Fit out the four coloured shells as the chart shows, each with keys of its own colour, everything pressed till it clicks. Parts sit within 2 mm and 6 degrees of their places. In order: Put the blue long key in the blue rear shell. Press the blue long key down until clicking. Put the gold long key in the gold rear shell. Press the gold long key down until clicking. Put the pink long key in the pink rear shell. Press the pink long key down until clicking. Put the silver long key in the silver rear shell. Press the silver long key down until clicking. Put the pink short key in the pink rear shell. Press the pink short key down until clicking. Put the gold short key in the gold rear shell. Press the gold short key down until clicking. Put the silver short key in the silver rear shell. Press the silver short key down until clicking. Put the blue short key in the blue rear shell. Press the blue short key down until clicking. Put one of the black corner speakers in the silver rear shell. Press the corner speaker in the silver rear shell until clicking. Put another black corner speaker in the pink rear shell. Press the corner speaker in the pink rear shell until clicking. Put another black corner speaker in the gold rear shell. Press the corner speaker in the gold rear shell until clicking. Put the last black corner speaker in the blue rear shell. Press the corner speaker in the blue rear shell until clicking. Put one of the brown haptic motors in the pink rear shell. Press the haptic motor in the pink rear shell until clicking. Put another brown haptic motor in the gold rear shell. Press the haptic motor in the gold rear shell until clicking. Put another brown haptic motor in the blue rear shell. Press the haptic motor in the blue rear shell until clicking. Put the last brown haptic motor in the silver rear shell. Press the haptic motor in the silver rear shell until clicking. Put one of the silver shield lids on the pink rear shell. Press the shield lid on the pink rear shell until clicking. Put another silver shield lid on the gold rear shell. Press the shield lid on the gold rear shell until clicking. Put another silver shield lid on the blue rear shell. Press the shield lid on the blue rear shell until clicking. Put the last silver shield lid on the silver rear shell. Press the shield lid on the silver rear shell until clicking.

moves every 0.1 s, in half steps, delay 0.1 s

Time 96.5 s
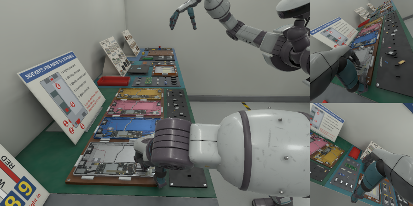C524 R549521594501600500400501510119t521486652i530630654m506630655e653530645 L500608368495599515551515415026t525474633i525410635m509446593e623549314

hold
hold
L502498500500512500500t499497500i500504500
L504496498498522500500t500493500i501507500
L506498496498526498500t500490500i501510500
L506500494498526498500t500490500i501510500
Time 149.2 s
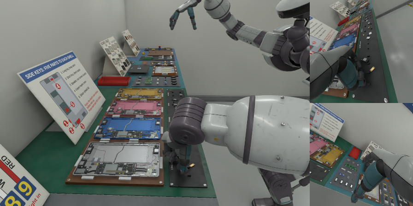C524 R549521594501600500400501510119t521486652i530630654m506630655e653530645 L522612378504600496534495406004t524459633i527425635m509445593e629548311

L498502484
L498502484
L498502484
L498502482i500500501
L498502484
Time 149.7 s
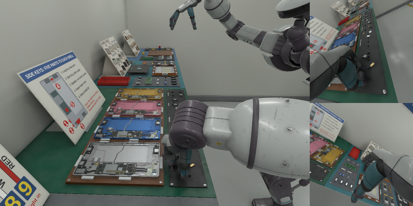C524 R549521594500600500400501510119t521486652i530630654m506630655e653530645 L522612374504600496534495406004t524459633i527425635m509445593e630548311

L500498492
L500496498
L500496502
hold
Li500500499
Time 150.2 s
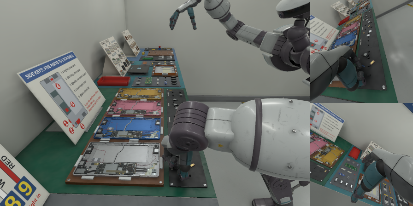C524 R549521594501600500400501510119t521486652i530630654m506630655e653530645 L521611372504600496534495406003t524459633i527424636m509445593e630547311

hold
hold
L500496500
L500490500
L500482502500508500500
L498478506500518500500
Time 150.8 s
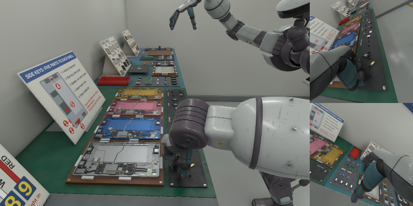C524 R549521594501600500400501510119t521486652i530630654m506630655e653530645 L522610372504600496533495406003t524459633i527425635m509445593e630547311

L496484512500528500500
L494498512500534500500
L496512510500530500500e468500513
L498518508500522498500
L500512504500512498500
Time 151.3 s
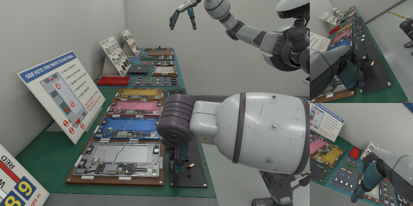C524 R549521594501600500400501510119t521486652i530630654m506630655e653530645 L521609374503600495509495401003t524459633i527425635m509445593e624548313

hold
hold
hold
L506502502
L512504504
L512508504
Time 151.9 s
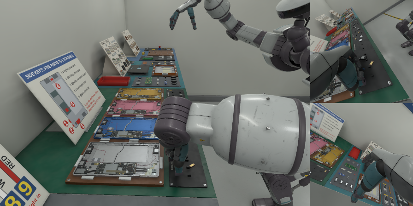C524 R549521594501600500400501510119t521486652i530630654m506630655e653530645 L521610375503600495505495400003t524459633i527425635m509445593e622548314

L506510502
L502510502
L498506500
L498504496
L496502490i500500501
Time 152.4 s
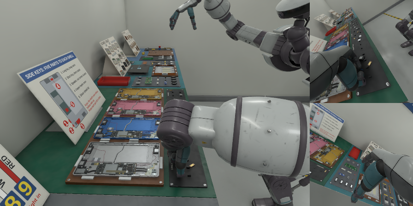C524 R549521594501600500400501510119t521486652i530630654m506630655e653530645 L522612375503600495506495400003t524459633i527425635m509445593e623548314

L494502488
L494502488
L494502488
L494502488
L496498492
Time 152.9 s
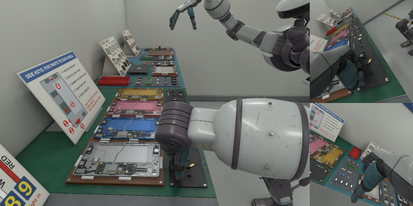C524 R549521594500600500400501510119t521486652i530630654m506630655e653530645 L521612372503600495506495400003t524459633i527425635m509445593e623548314

L500496498
hold
hold
L500498502
hold
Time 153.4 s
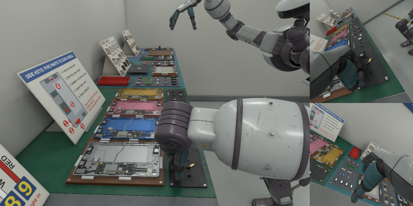C524 R549521594501600500400501510119t521486652i530630654m506630655e653530645 L521612372503600495506495400003t524459633i527425636m509445593e623548314

hold
hold
L500494500
L500490500t500498500i500502500
L502482500506504504500t500499499i500502499
L502480500514508506500t500497498i500504498m500500498
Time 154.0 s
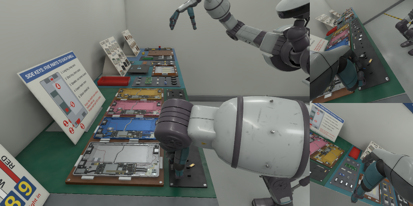C524 R549521594501600500400501510119t521486652i530630654m506630655e653530645 L521610372503600496505495400002t524458633i527426636m509445593e623548314

L502496500518510506500t500501500i500501500m499500500
L502514500516508504500t500499500i500502500m500500499
L500518500510506502500t500496499i500503499m500500497
Lt500499501i500499500m500500501
Lt500501501
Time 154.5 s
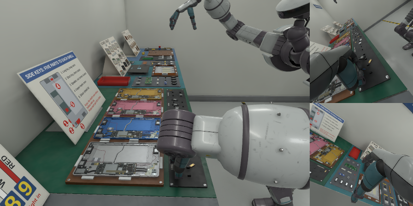C524 R549521594501600500400501510119t521486652i530630654m506630655e653530645 L521610373499600508498508400000t524455632i527429634m509445590e625549313

hold
L504500502
L512502506
L520504508
L518506506
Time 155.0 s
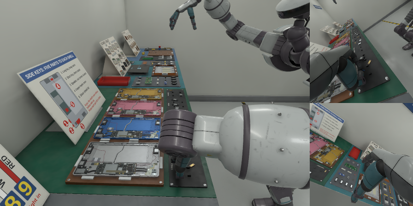C524 R549521594501600500400501510119t521486652i530630654m506630655e653530645 L523610374499600507498507400000t524457633i527427635m508446593e625549313

L510508504
L502510502
L498510500
L498506500
L500504500
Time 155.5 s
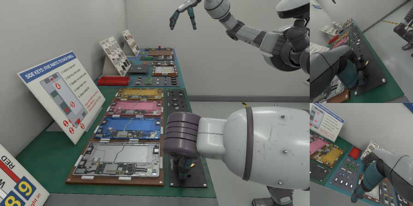C524 R549521594500600500400501510119t521486652i530630654m506630655e653530645 L525612374499600507498507400000t524456633i527427635m508446593e627550312

Lt500499501i500501501
Lt500496501i501504501
Li501505500
Lt499496500i500505500
Lt500497500i500505500
Lt500497500
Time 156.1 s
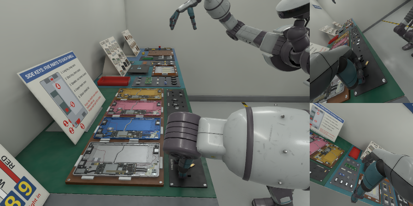C524 R549521594501600500400501510119t521486652i530630654m506630655e653530645 L525612375499600507498507400000t524452633i528432635m508446593e627550312

Lt500501500i500500501
Lt500499499i500502499m500500499
Lt501496498i501504498m500501496
Lt501494497i501506497
Lm500500496
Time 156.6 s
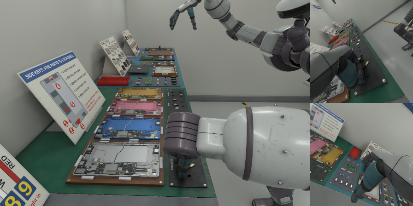C524 R549521594501600500400501510119t521486652i530630654m506630655e653530645 L525612375499600508498508400000t524452633i528434635m508446590e627550312

Lm500500496
Lm500500496
Lm500500496
hold
L500502500m500500496
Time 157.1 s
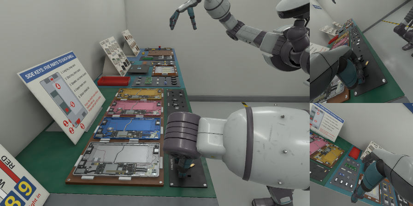C524 R549521594500600500400501510119t521486652i530630654m506630655e653530645 L525612375499600508498508400000t524452633i528434635m509446584e627550312

L500490500
L500476502m500499497
L503470522
L507474548500500498500e490490504
L508486578498498494500m500499499e482492508
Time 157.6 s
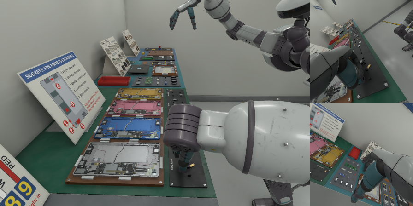C524 R549521594501600500400501510119t521486652i530630654m506630655e653530645 L525608377499600507498507400000t524452633i528434635m509445580e627549312

L506494596498494492500e470500513
L495502606498494492500e453504521
L482500604498494492500e437504531
L454500591498494492500e423504540
L430502572500494492500
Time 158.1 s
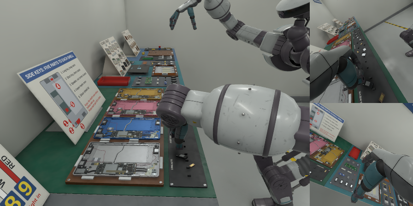C524 R549521594501600500400501510119t521486652i530630654m506630655e653530645 L524606402506600505503505400000t524452633i528434635m509444579e617549317

L421504552500496494500
L423504534500496496500
L440502519
L458504511500498500500
L480504504
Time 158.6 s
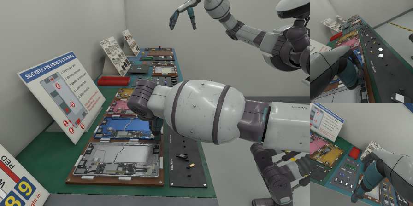C524 R549521594501600500400501510119t521486652i530630654m506630655e653530645 L506607413511599505507504400000t524452633i528434635m509444579e597551329

L494502502
hold
hold
L504504498e502494498
L506508498
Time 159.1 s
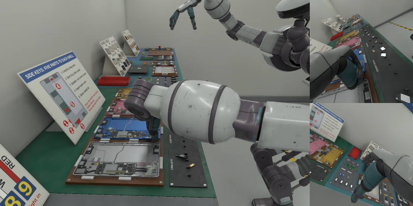C524 R549521594501600500400501510119t521486652i530630654m506630655e653530645 L505607414510599505507504400000t524452633i528434635m509444579e595552331

L504508498
L502508500
L496504500
L494502500t501495498i501504498
Lt500498499i500501499
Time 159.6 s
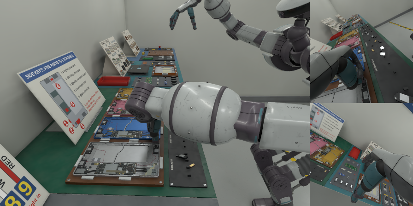C524 R549521594501600500400501510119t521486652i530630654m506630655e653530645 L505609413510599505507504400000t524452633i528434635m509444579e596551330

Lt500501500i500499500
hold
Lt500503500i500497500m500501503
Lt500504500i499495500m500501507
Lt500503500m500500507
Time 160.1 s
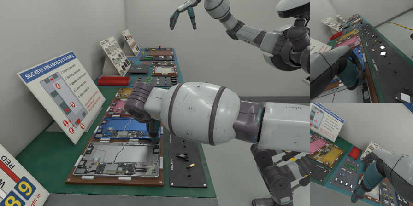C524 R549521594501600500400501510119t521486652i530630654m506630655e653530645 L505609413510599505507504400000t524454633i528432635m509445581e595551331

Lt500501500m500500508
Li500499500m500501506
L500496500504502506500m500501505
L500492502510502510500m500500503
L500494510512502510500
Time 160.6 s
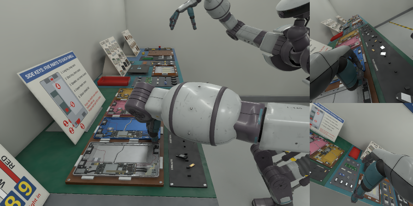C524 R549521594501600500400501510119t521486652i530630654m506630655e653530645 L505609414508599507506506400000t524456633i527428635m509446592e596552330

L498498518508502506500
L498502516504500502500
L498504506
L500506500
L500508498
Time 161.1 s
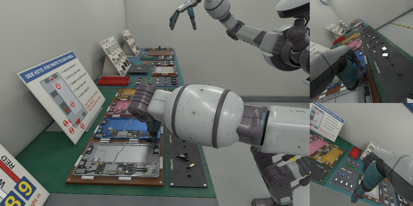C524 R549521594501600500400501510119t521486652i530630654m506630655e653530645 L504609416504599512505512401000t524456633i527428635m509446593e597553329

L500512500
L500514500
L500516502
L500518502t500502502
L500516502
